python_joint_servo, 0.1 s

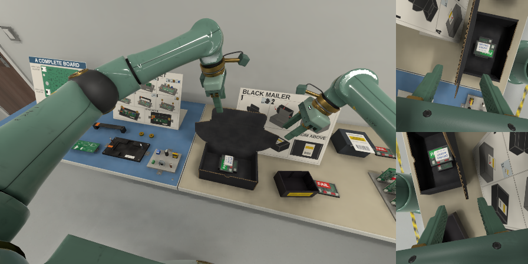R joints 69 32 -54 64 120 -111 -26, 573 -211 231, 0 42 -91, 100 -4 -2, 49. L joints 87 16 -72 70 114 -105 -6, 572 42 317, 15 -25 -96, -99 1 -16, 60. Torso joints 444. Base. Camera 114 18 633, 68 16 -72, 23 -97 0
right.servo_j([1.212, 0.556, -0.934, 1.124, 2.092, -1.932, -0.449])
right.gripper.move(0.049)
left.servo_j([1.526, 0.273, -1.256, 1.224, 1.992, -1.832, -0.102])
left.gripper.move(0.060)
torso.move(0.444)
base.move(0.000, 0.000, 0.000)

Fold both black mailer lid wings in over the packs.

right.servo_j([1.215, 0.531, -0.918, 1.061, 2.074, -1.927, -0.530])
left.servo_j([1.527, 0.273, -1.257, 1.228, 1.993, -1.833, -0.099])
